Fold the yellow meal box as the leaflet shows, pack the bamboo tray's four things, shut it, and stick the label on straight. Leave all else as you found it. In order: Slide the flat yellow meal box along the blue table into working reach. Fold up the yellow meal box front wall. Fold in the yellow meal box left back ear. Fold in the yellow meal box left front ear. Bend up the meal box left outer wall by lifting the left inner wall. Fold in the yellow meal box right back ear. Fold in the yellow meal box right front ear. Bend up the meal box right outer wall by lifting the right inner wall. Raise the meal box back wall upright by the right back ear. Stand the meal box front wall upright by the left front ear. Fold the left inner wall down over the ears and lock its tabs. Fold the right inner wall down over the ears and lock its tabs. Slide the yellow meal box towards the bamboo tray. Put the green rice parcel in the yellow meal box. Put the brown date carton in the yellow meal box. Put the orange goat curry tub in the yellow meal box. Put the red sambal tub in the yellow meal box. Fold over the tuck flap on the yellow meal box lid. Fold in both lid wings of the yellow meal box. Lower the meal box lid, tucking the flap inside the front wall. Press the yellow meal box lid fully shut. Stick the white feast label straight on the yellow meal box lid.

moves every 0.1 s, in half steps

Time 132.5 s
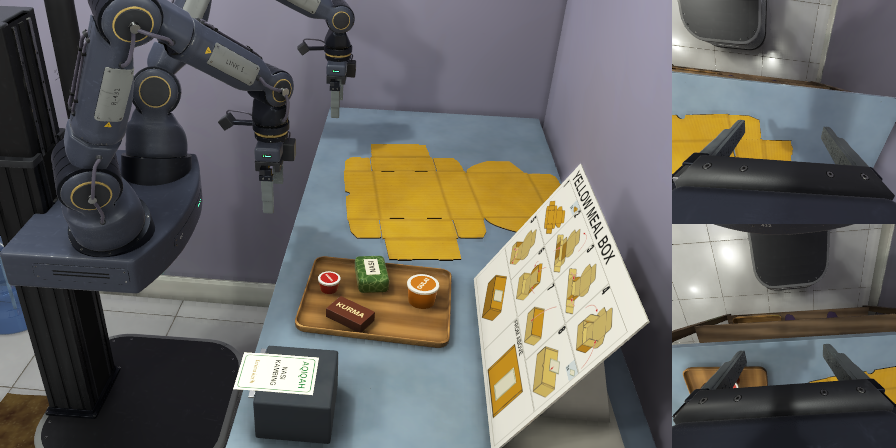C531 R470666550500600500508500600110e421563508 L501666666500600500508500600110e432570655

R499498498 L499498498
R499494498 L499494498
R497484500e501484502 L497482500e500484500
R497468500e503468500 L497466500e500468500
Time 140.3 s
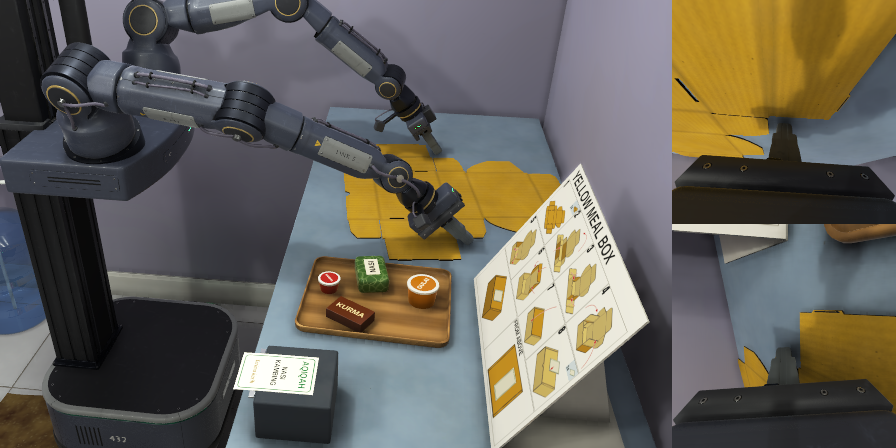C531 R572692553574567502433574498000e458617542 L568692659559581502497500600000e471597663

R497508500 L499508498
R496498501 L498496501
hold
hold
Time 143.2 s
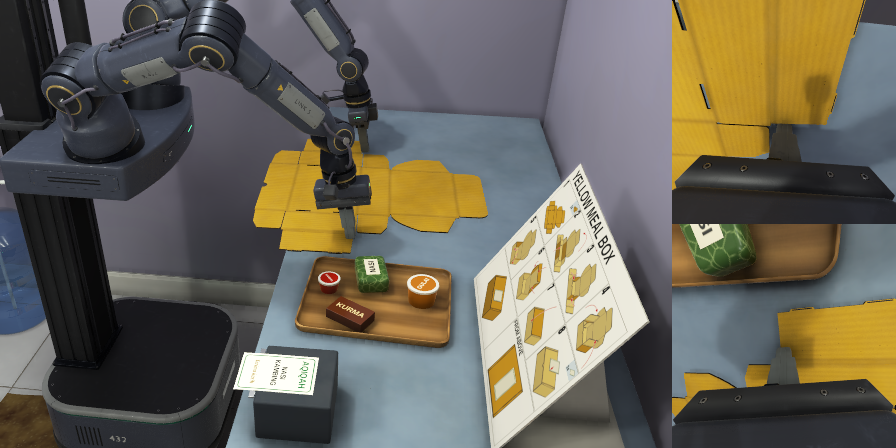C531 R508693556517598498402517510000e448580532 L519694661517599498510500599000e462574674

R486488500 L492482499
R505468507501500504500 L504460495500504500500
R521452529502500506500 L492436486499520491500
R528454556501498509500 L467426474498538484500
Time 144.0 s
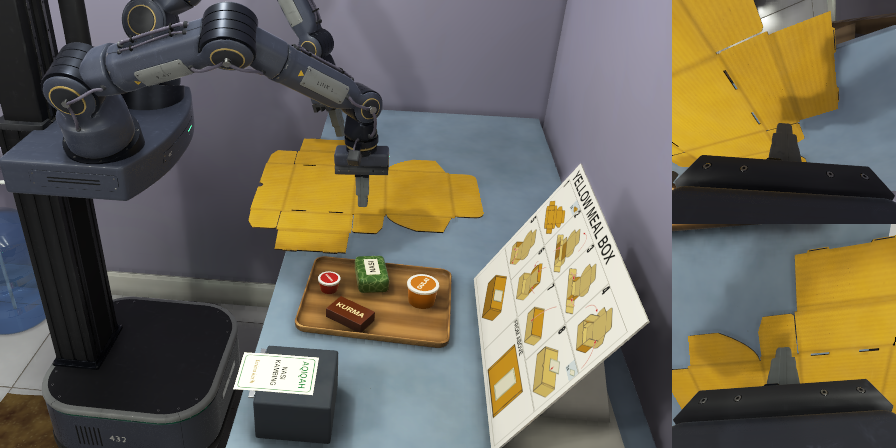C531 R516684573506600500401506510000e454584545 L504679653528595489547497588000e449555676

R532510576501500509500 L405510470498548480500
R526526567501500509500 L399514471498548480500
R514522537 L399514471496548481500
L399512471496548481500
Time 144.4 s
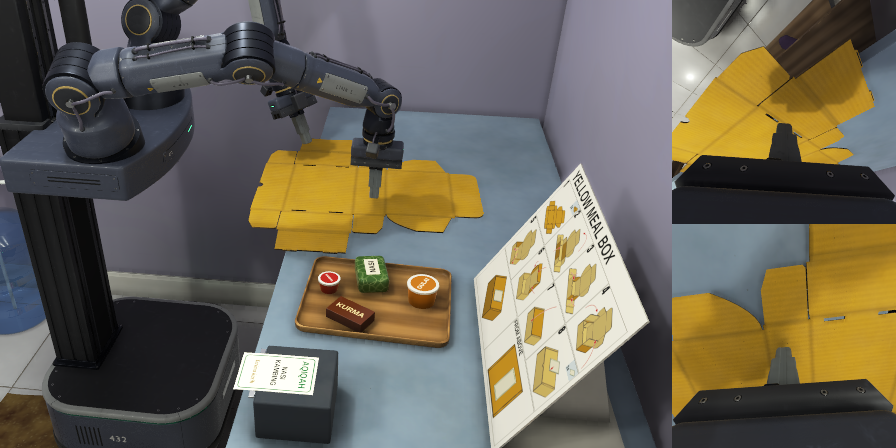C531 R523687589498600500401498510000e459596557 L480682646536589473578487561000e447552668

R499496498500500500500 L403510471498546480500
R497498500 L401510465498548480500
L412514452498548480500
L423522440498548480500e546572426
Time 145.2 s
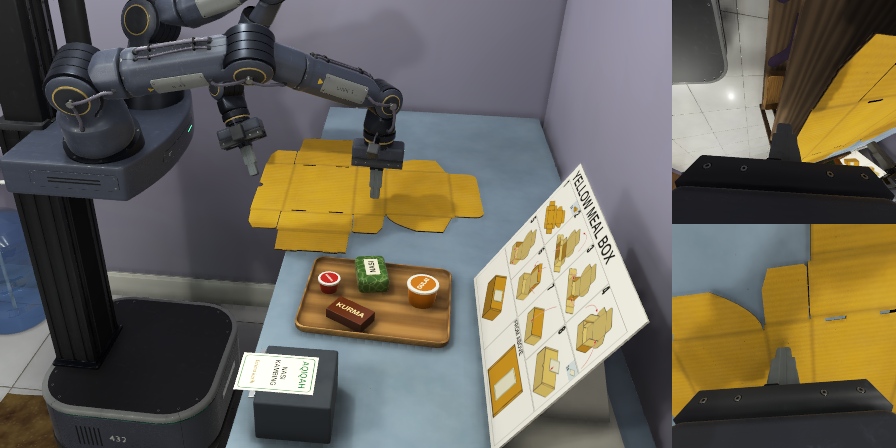C531 R523687589498600500401498510000e460596557 L450696629533578447593463503000e465583645

L500550500
L500544500
L500528500
hold
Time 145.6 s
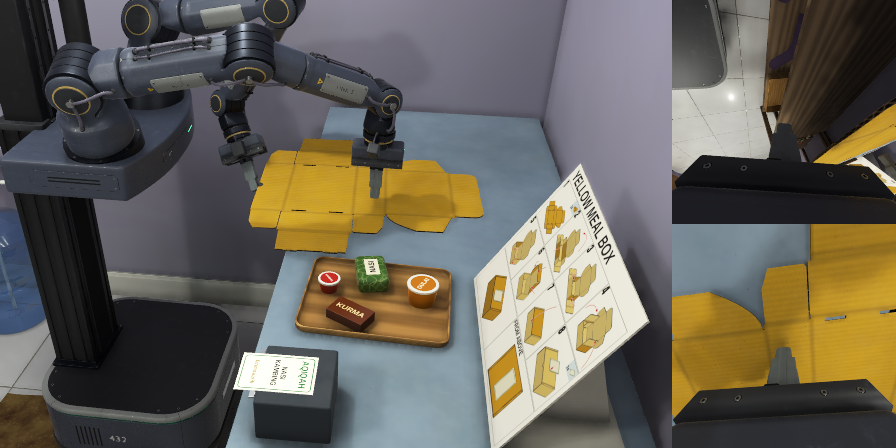C531 R523687589498600500401498510000e460596557 L450707629533578446593463502000e468595644

hold
hold
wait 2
R497498500 L500500500500502500500
hold
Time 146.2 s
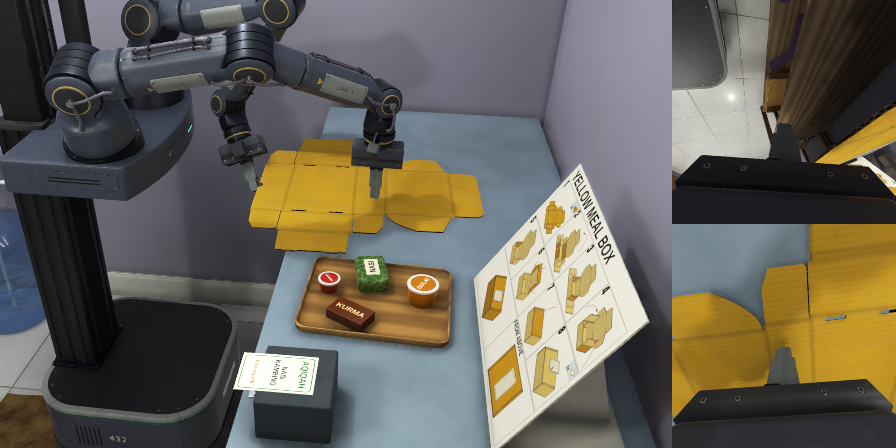C531 R523687589498600500401498510000e460596557 L451707629532578446593463502000e468594645

R497496500 L500498500500500500500
hold
hold
R508520501500496500500
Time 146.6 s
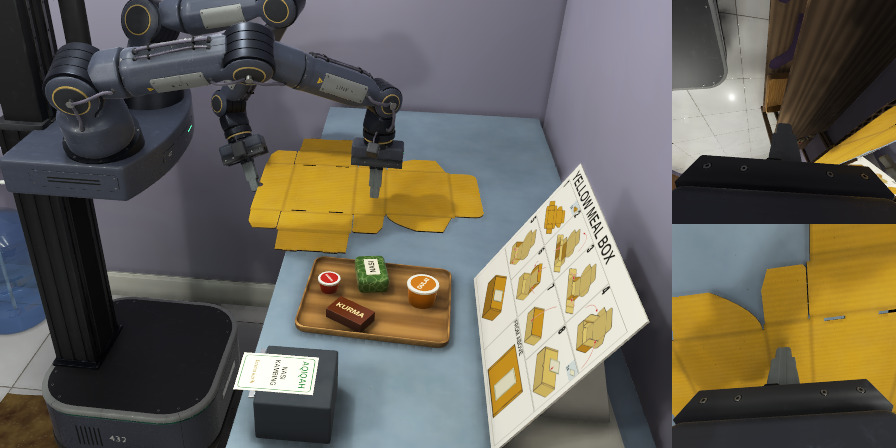C531 R523687589498600500401498510000e459595557 L451707629532578446593463502000e468594645

R516538501500492500500 L500500500
R511532502 L511500495500498500500
R503514500 L522498489500496500500
R498508501 L525498487500496500500
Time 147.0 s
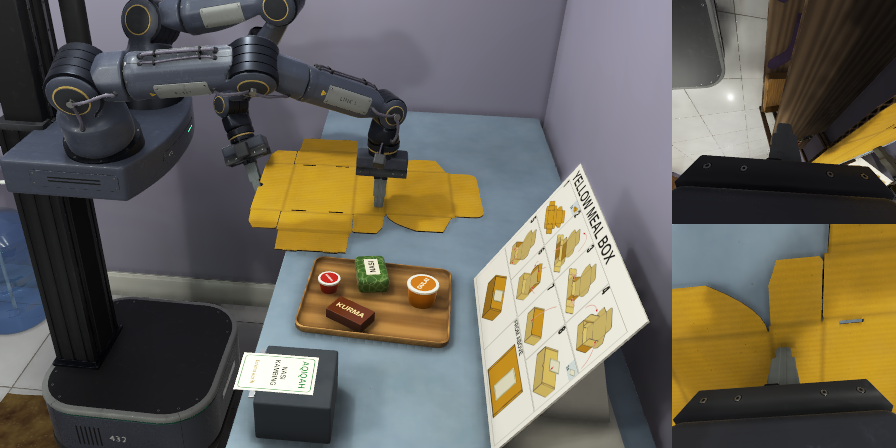C531 R525693589498600500400498507000e461602560 L453707628533578446593463503000e467592644

R497508500 L524492488500496500500e491480487
R499508498 L513458494500496500500e481446491
L500422497e470408509
R497508500 L500406500e456386521
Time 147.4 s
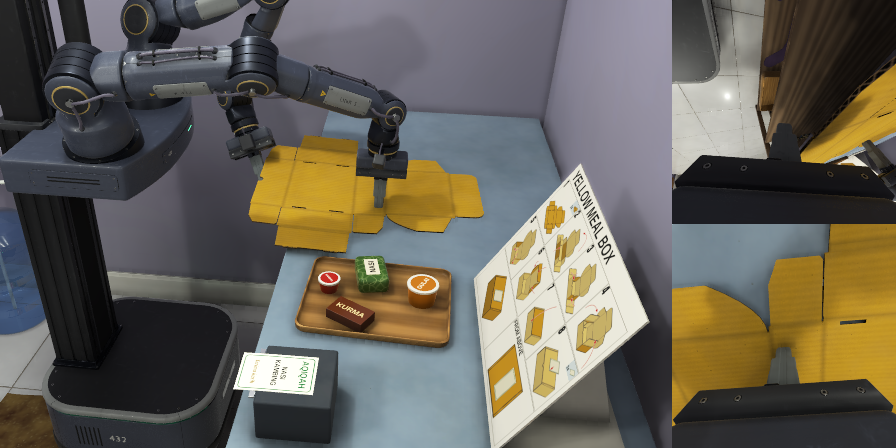C531 R525693589498600500400498507000e461603560 L457698626534578447593463506000e463581644

L507406500
L518404497500500497500
L528406498500500493500
L538410498499500488500
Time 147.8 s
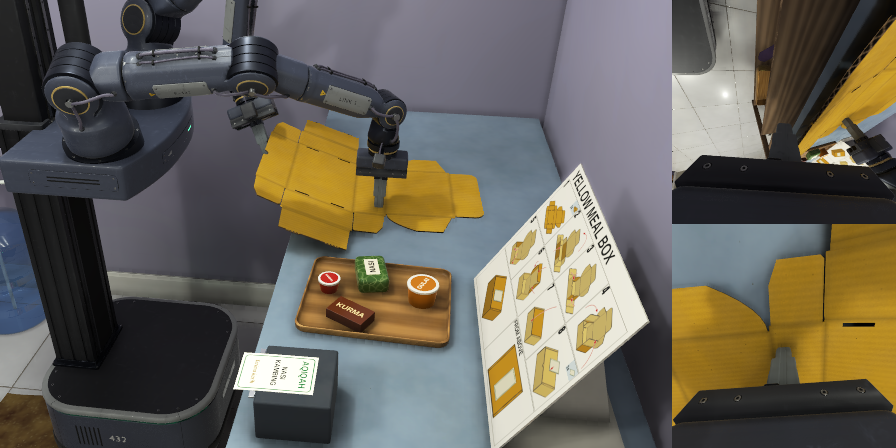C531 R525693589498600500400498507000e461603560 L460678626536577447592461506000e449555652

L547414496498500484500
L555420495497500482500
L565422495499500481500
L573430495499500481500
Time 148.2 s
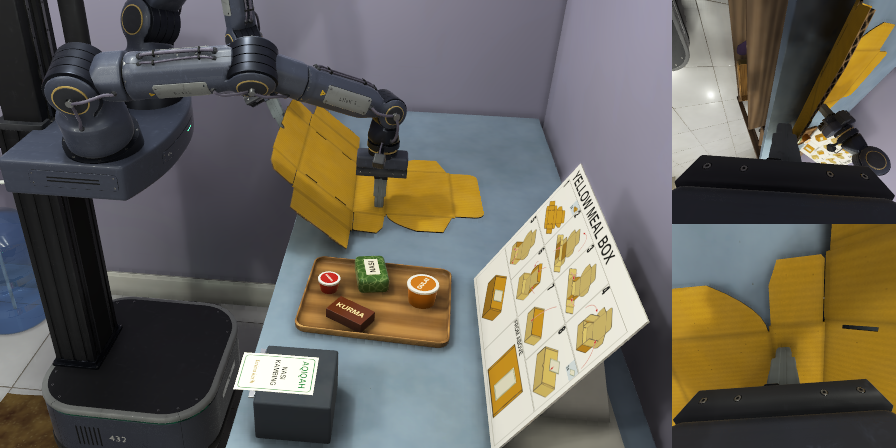C531 R525693589498600500400498507000e461603560 L472660625545571447586450506000e433541662

L579434493499500481500e465478523
L580440495499500481500e478488513
L581444494499500481500e488494511
L584452494499500481500e502502503
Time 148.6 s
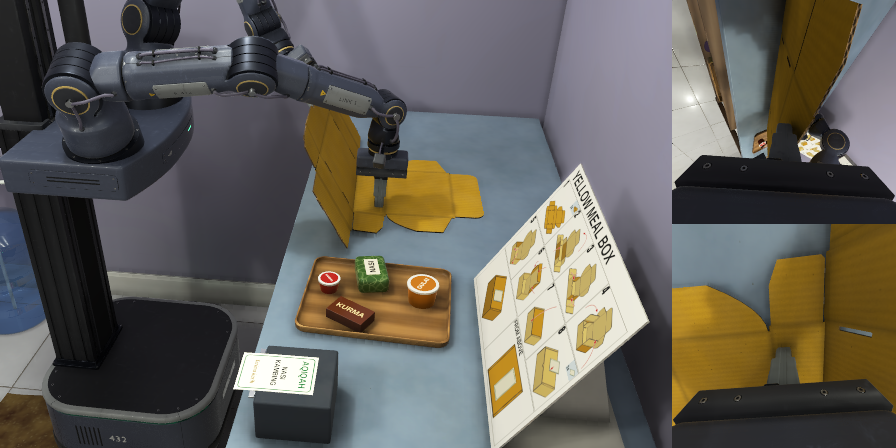C531 R525693589498600500400498507000e461603560 L488648624554565446579439506000e427538666

L581460494499500481500e514506495
L551476496499500488500e513506494
L514490500499500496500
hold
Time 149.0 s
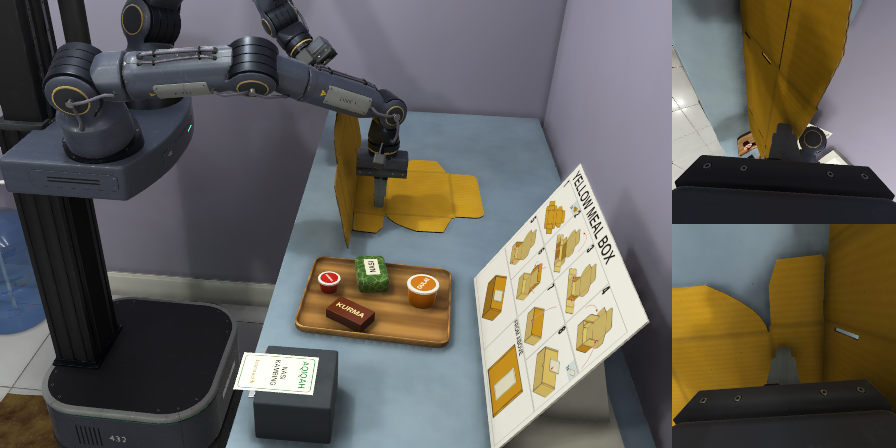C531 R525693589498600500400498507000e461603560 L501641623560559445573432507000e429539666

hold
L460514502500500507500
L422532504500500514500
L407544504501500519500
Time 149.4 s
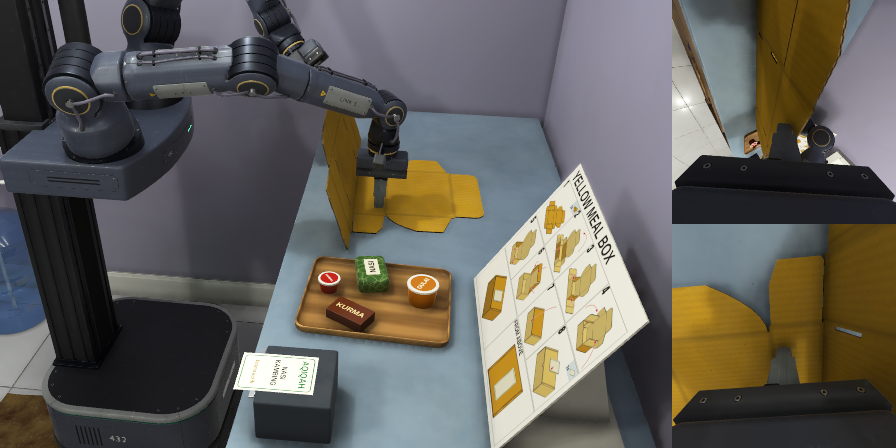C531 R525693589498600500400498507000e461603560 L493644623557562445576436507000e427538666

L415554504501500519500
L417560505501500519500
R497504500 L420562505501500519500
R497480500 L425566504501500519500
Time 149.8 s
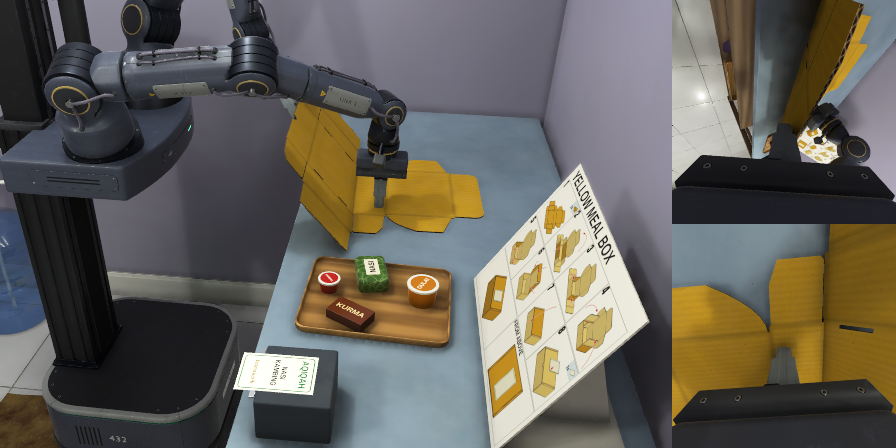C531 R525693589498600500400498507000e461603560 L475657625547570446585447506000e431540663

R493454500500496500540 L431572503501500519500e556540455
R475448503500474497540 L440576501503500518500
R456460504502452499540 L444578501502500516500
R449470504500444500540e486458463 L448558503
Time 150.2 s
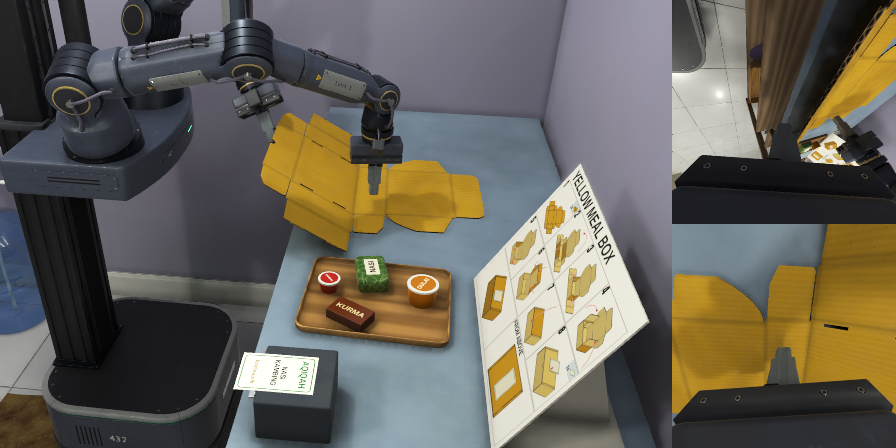C531 R522685590499600500400499493000e459593556 L464671625539575447590457506000e445551653

R447472505500442500540 L451538500
R447476505502442499540 L460530492
R449480507502442499537 L467534482
R452488505500442500500 L480536472501500502500
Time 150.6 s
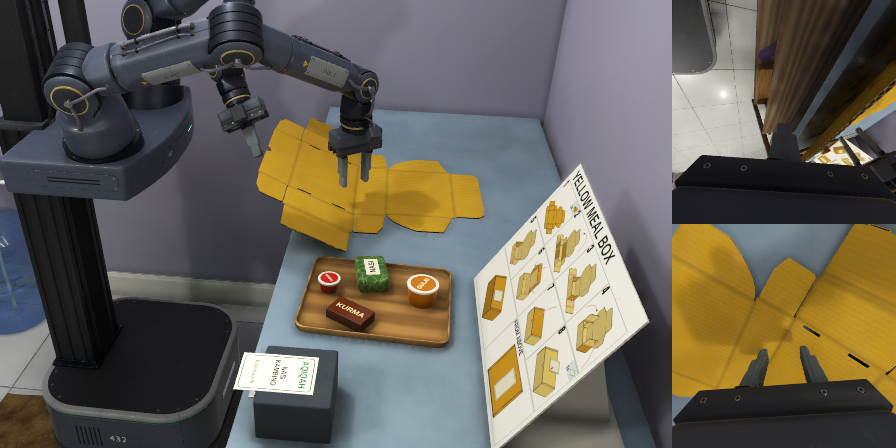C531 R510680591500600500416500446052e455584549 L453682624537576447591460506000e453563644

R450496506500442500500 L487536465
R451504508500442500500 L492536461
R451510508500442500500 L495536459
R453516509500442500500 L497534461
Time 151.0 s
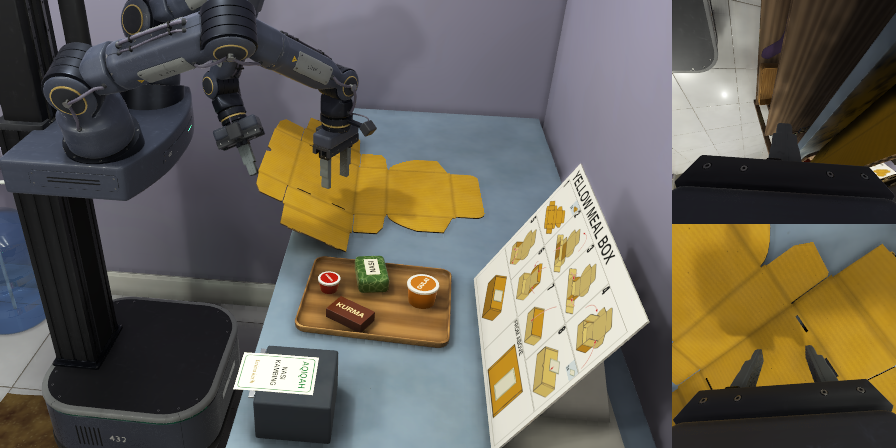C531 R499680593500600500448500415060e453581545 L452690615537577447592460506000e456573633

R453520509500442500500 L497534461
R451524508500442500500 L497534461
R456526507500446500500 L497534461
R472538505500466500500e508526494 L497534461
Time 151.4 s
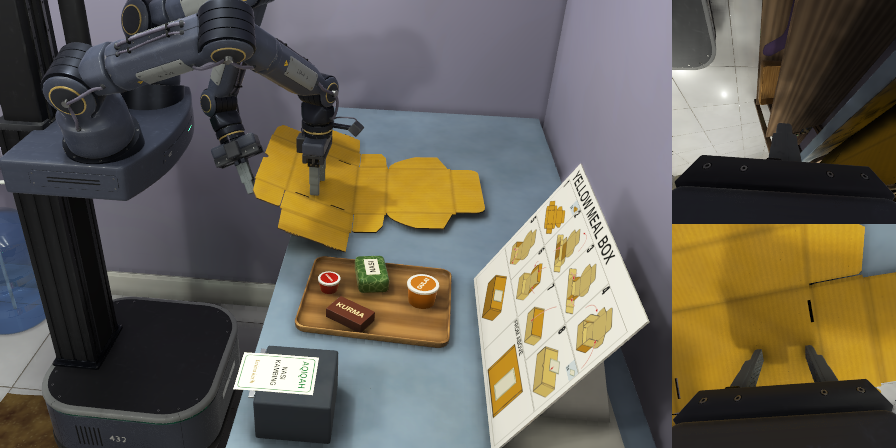C531 R489686595500600500489500401060e453581543 L451698607537577447592460506000e455580625

R490548503 L497534461
R496538501 L497536461
R498518501 L499532464
R498510501 L515518477500502503500
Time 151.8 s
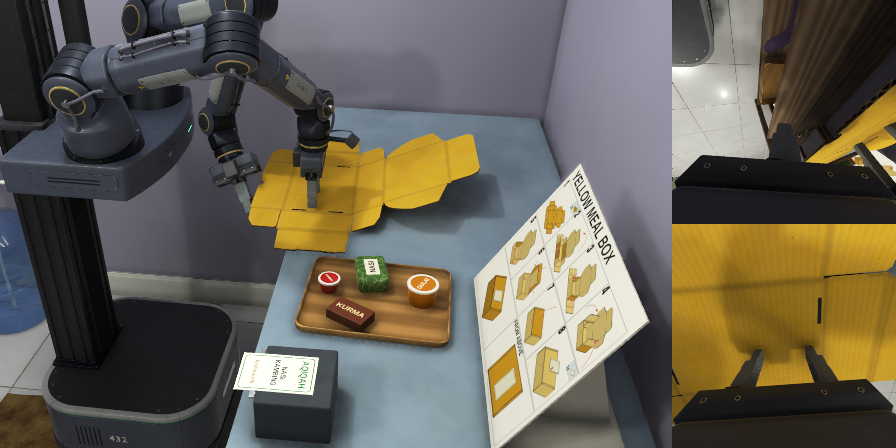C531 R488694595500600500494500400060e455587543 L451706598537577447592460506000e453587617

R500508500 L531500492499500506500
L518478502501500504500
L497458502
L494446502
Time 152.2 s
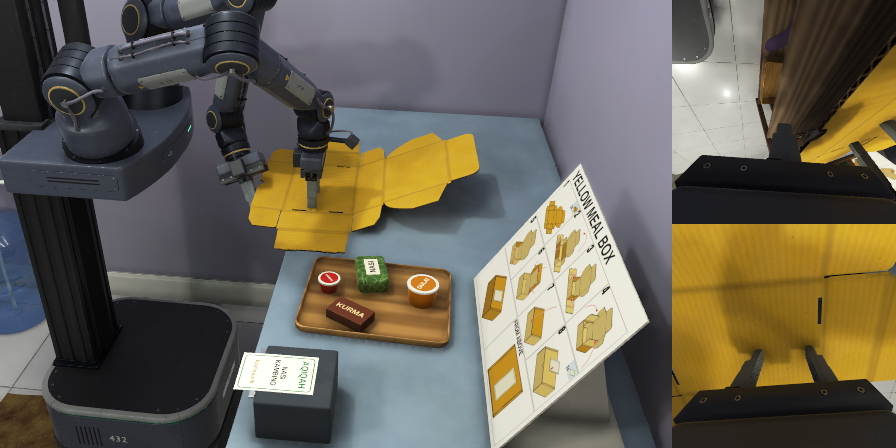C531 R488694595500600500494500400060e455587543 L455703597534578447593463505000e453581622

L502442499
L512446499
L522448499
L530450498
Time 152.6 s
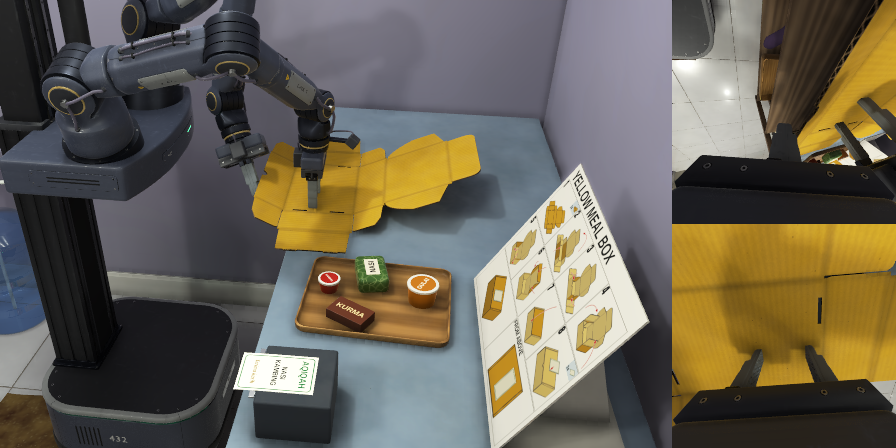C531 R489693595500600500493500400060e455587543 L456691597534578447593463505000e449568627

L538456498
L544460496
L547464496
L549470497
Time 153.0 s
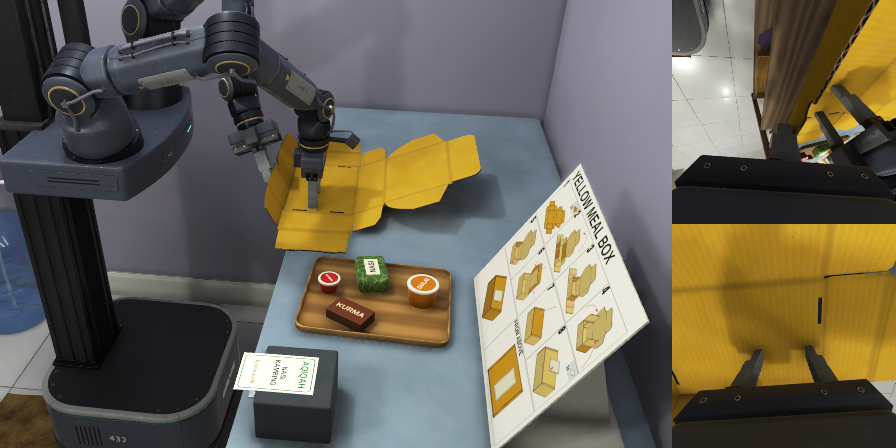C531 R489694595500600500493500400060e455587543 L463683596534578447593463505000e447559636

L552474497
L555482498
R494510499 L555492498
L536496499
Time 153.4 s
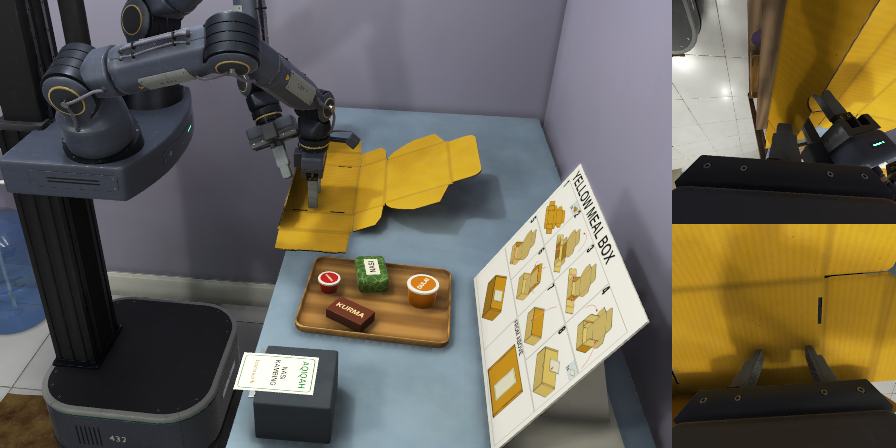C531 R489693595501600500493500400060e455587543 L475680596533578448593464505000e449558644

hold
L506498501
hold
L500496500
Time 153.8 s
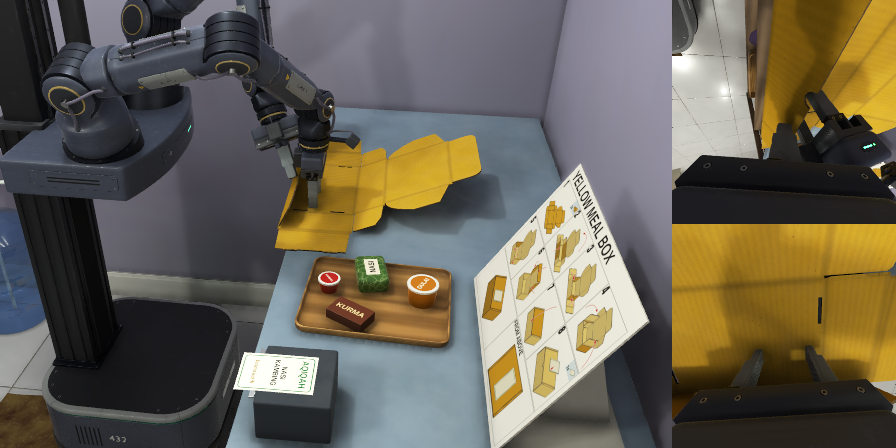C531 R489694595501600500493500400060e455587543 L477680595533578447593464505000e449558645

L479486505499500498500
L454478511499502498500
L430488513
L427498511
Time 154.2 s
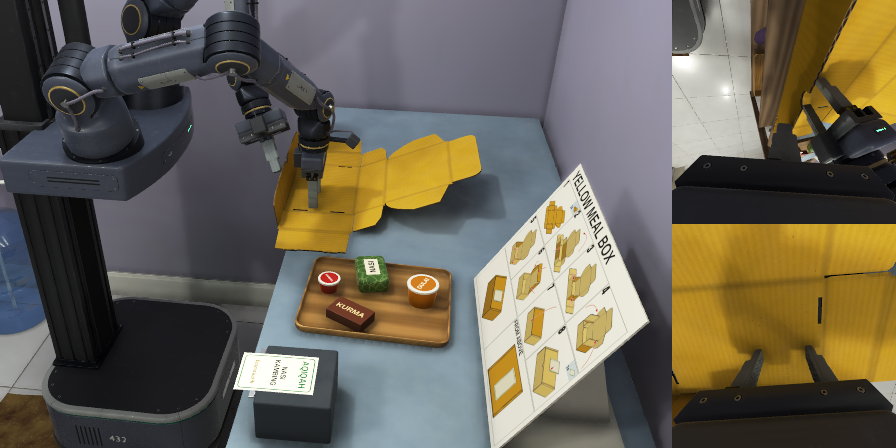C531 R489694595501600500493500400060e455587543 L468677597533578447593463504000e445554643

L450476513
L486448525500498503540
L510438549496484512540
L527444569493468525540
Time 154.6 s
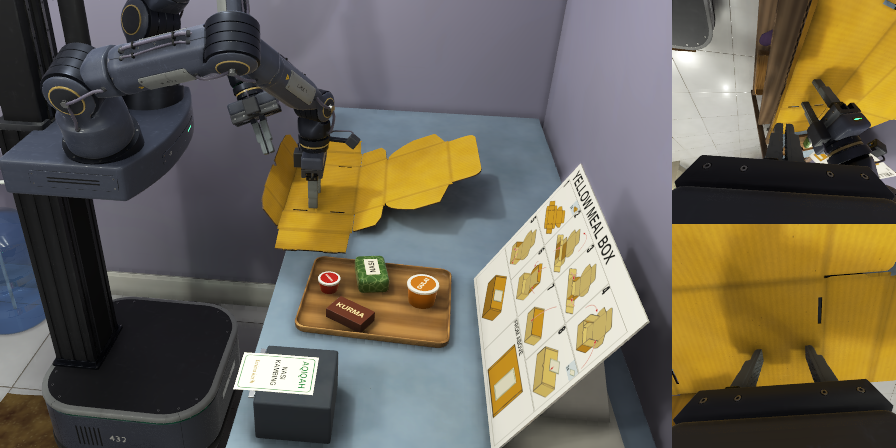C531 R489694595501600500493500400060e455587543 L464667605533579448594469513010e439546652

L549462576493460532540
L570484571493460532540
L583498561492460530540
L589502557492458530540
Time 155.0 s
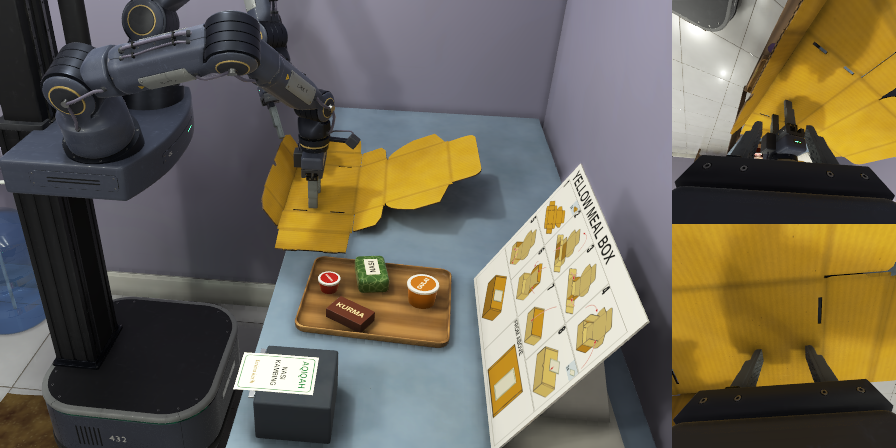C531 R489694595501600500493500400060e455587543 L480663620528584453590493543068e439548681

L590502554492458530539
L590498554492458530500
L589496552493458532500
L588496551493460532500
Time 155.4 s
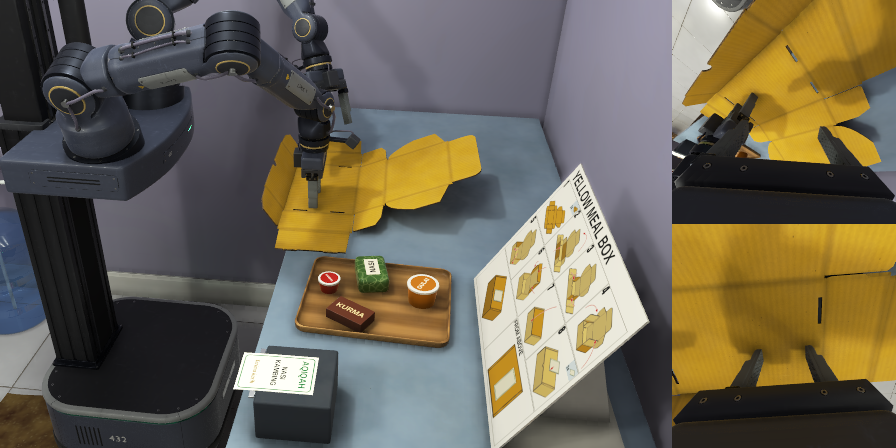C531 R489694595501600500493500400060e455587543 L500663632522587457570516569099e444558696

L588500551492460530500
L586504549494460529500
L589514549494458529500
L583526544494460529500
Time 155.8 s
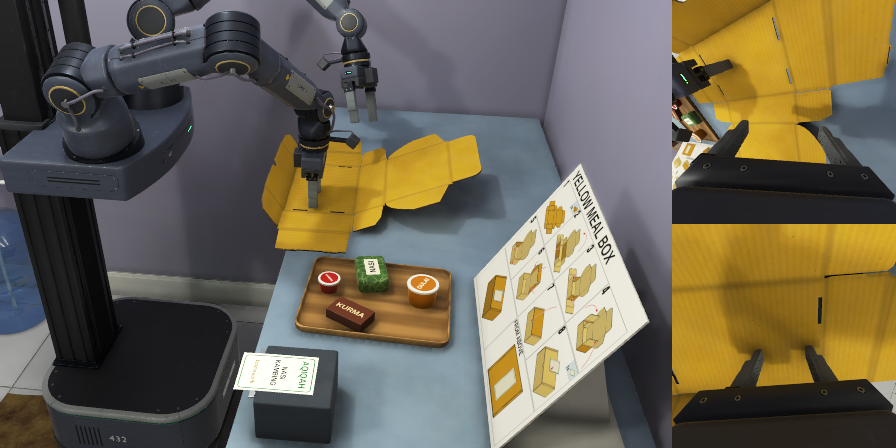C531 R489694595501600500493500400060e455587543 L520665642514589457540534585099e452568697

L568550537492460530500
L551566527492462527500
L527548517497474517500
hold
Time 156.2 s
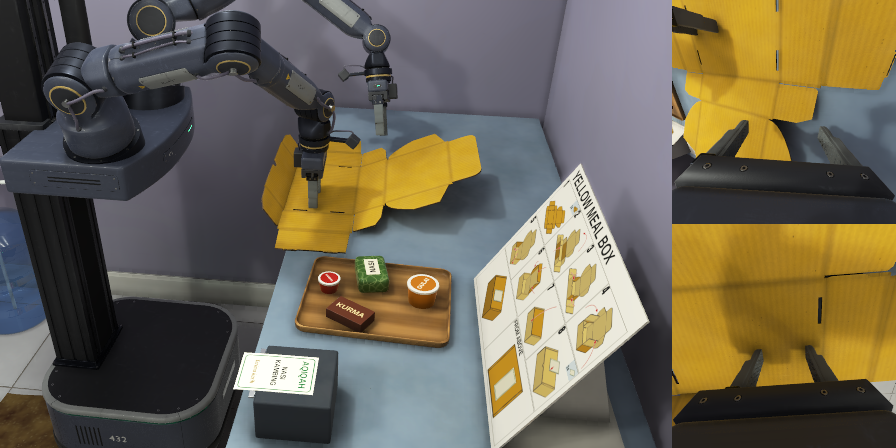C531 R489694595501600500493500400060e455586543 L529676648509590457514542590099e461582694

hold
hold
L499498498
hold
L499498498
L499498498
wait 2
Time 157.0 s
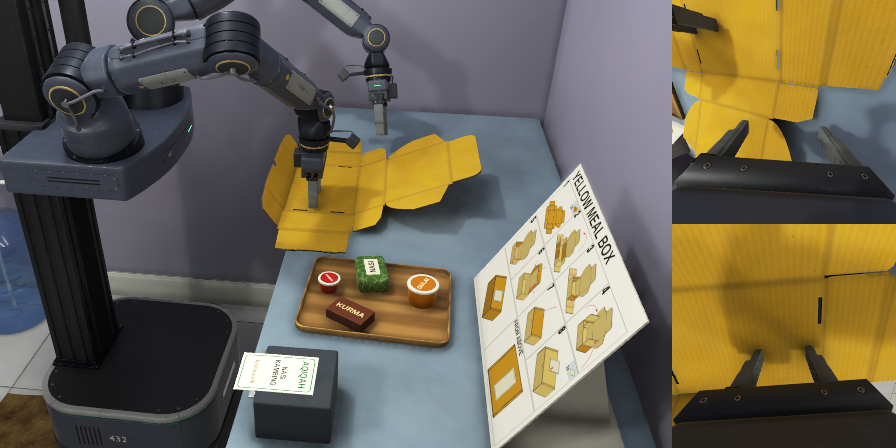C531 R489694595501600500493500400060e455587543 L529676647509590457514542590099e461581694

L498522497
L495544496
L495546493
L496536488
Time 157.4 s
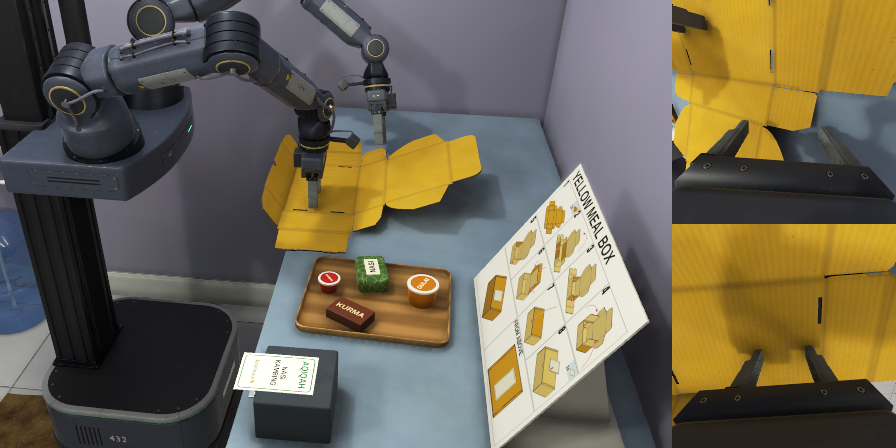C531 R489694595501600500493500400060e455587543 L529682647509590457514542590099e462586693

L496518481
L493500476
L488476484
L483458493
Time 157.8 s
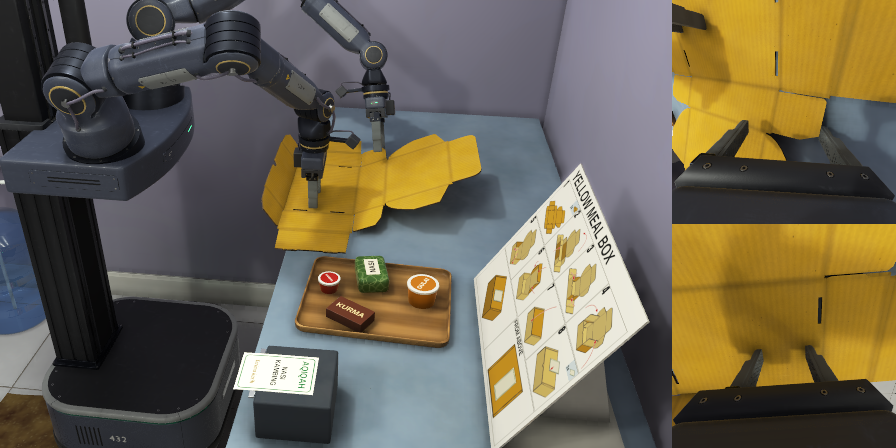C531 R489694595501600500493500400060e455587543 L528684643509590457514542590100e463585692

L475454486
L473458475
L472466464
L475472459
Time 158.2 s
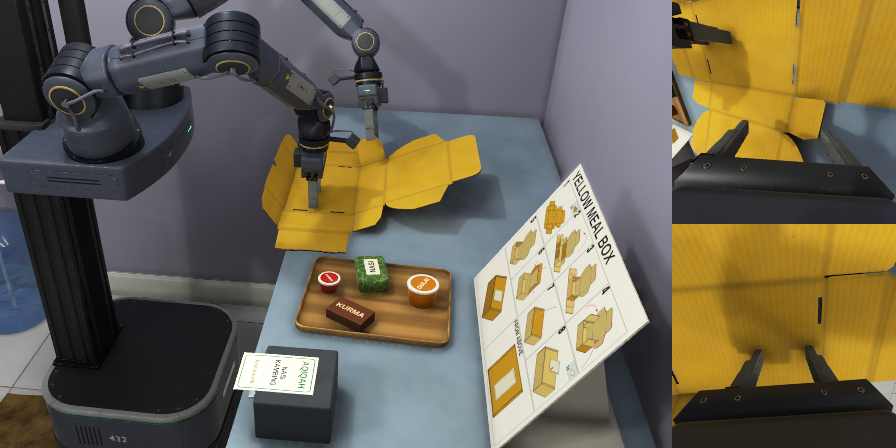C531 R489694595501600500493500400060e455587543 L522675638510590457514541590100e459576691

L478478455
L478482452
L480484451
L479484461498500501460
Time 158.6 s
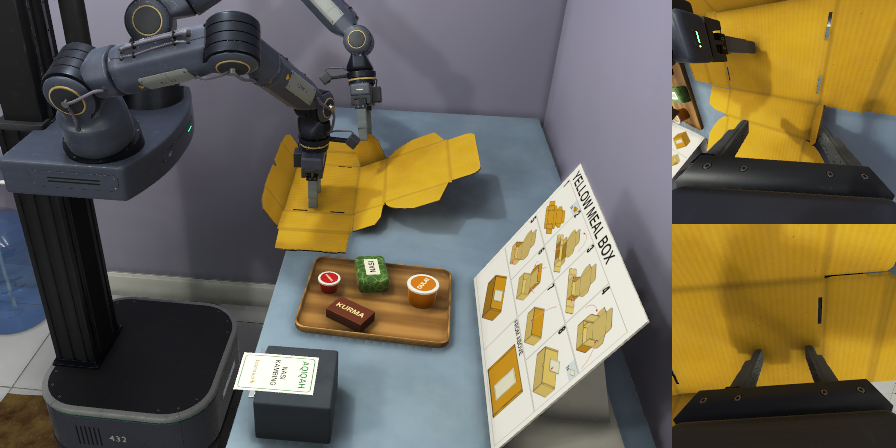C531 R489694595501600500493500400060e455587543 L518672630509590457514542590100e458571686

L479470512500500500460
L475454565502500499460
L456460573505498494500
L437478557510496490500
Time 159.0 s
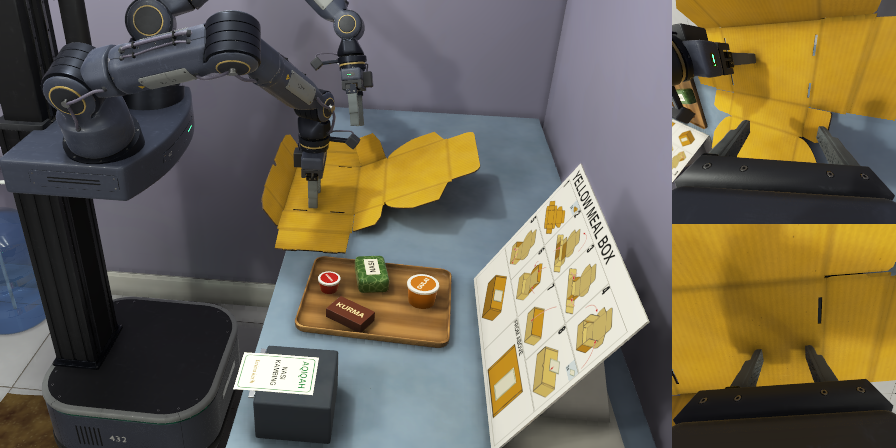C531 R489694595501600500493500400060e455587543 L512664637512590458514540591088e450563691

L426502545515496490460
L421518544516494488460
L415524543515496487460
L415524543515496487460
